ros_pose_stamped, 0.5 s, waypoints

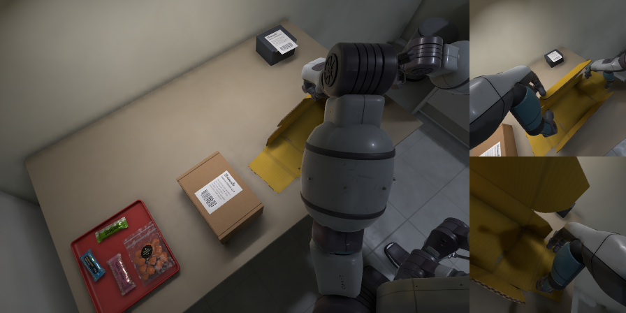R 689 -42 22, 1 0 -100, 99 12 1, 85, tips 21 6 153, 30 111 154, 6 111 154. L 631 253 250, -13 -19 -97, -97 21 9, 26, tips 24 -26 133, 25 -90 134, 9 -54 93. Base. Camera 419 661 776, 39 -24 -89, -60 -80 -4
right_pose: {position: {x: 0.6886, y: -0.0420, z: 0.0224}, orientation: {x: 0.663, y: 0.749, z: 0.004, w: 0.002}}
right_gripper: {position: 0.0849}
right_thumb: {thumb_x: 0.0211, thumb_y: 0.0056, thumb_z: 0.1531}
right_index: {index_x: 0.0303, index_y: 0.1108, index_z: 0.1541}
right_middle: {middle_x: 0.0057, middle_y: 0.1109, middle_z: 0.1543}
left_pose: {position: {x: 0.6315, y: 0.2531, z: 0.2496}, orientation: {x: 0.626, y: -0.771, z: 0.031, w: 0.111}}
left_gripper: {position: 0.0257}
left_thumb: {thumb_x: 0.0242, thumb_y: -0.0260, thumb_z: 0.1334}
left_index: {index_x: 0.0248, index_y: -0.0898, index_z: 0.1344}
left_middle: {middle_x: 0.0086, middle_y: -0.0544, middle_z: 0.0926}
base: {forward: 0.0000, left: 0.0000, turn_left: 0.000}

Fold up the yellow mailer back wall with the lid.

right_pose: {position: {x: 0.6883, y: -0.0431, z: 0.0092}, orientation: {x: 0.664, y: 0.748, z: 0.000, w: -0.002}}
right_gripper: {position: 0.0857}
right_thumb: {thumb_x: 0.0221, thumb_y: 0.0063, thumb_z: 0.1530}
right_index: {index_x: 0.0303, index_y: 0.1110, index_z: 0.1541}
right_middle: {middle_x: 0.0048, middle_y: 0.1154, middle_z: 0.1555}
left_pose: {position: {x: 0.6317, y: 0.2515, z: 0.2488}, orientation: {x: 0.625, y: -0.772, z: 0.028, w: 0.113}}
left_gripper: {position: 0.0256}
left_thumb: {thumb_x: 0.0242, thumb_y: -0.0259, thumb_z: 0.1334}
left_index: {index_x: 0.0245, index_y: -0.0893, index_z: 0.1345}
left_middle: {middle_x: 0.0082, middle_y: -0.0545, middle_z: 0.0926}
base: {forward: 0.0000, left: 0.0001, turn_left: 0.000}
